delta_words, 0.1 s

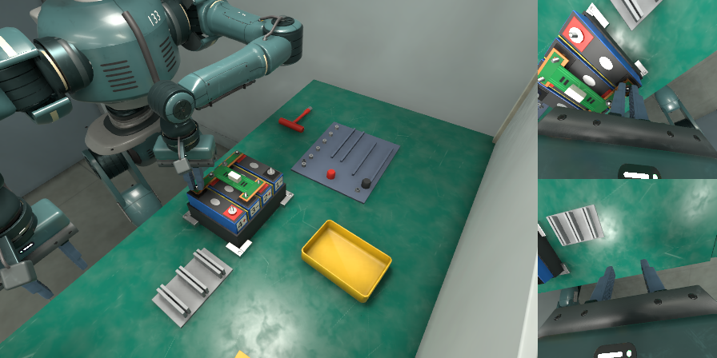R -335 434 210, 0 100 0, -59 0 -81, 46. L -181 500 454, -1 100 -1, -100 -1 2, 9. Base. Camera 1425, -3 73 68, 100 4 0

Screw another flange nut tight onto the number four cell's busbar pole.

R right 0 L down 1 cw 26 close 9 B500500500
